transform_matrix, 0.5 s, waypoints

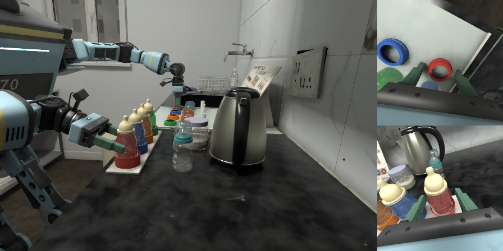R 553 -91 67, 92 20 -35, 21 -98 0, 72. L 460 617 22, 1 1 -100, -39 92 0, 75. Base. Camera 856 -582 276, -25 93 -27, 96 27 3
right matrix: 0.339 0.212 0.917 0.553 0.075 -0.977 0.198 -0.091 0.938 0.002 -0.347 0.067; gripper: 0.072
left matrix: -0.920 -0.392 0.013 0.460 -0.392 0.920 0.005 0.617 -0.014 0.000 -1.000 0.022; gripper: 0.075
base: 0.000 0.000 0.000

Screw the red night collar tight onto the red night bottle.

right matrix: 0.339 0.213 0.916 0.552 0.075 -0.977 0.199 -0.091 0.938 0.001 -0.347 0.066; gripper: 0.045
left matrix: -0.920 -0.392 0.014 0.460 -0.392 0.920 0.005 0.617 -0.015 -0.001 -1.000 0.023; gripper: 0.045
